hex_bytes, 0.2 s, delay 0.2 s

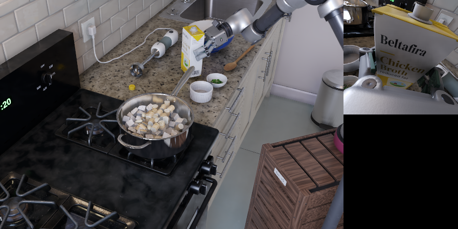R 100 771 1447, -85 37 -38, -41 0 91, 85. Camera 879, 1 61 79, 100 -2 0

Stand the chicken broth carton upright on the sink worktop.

7D3804811800800800000
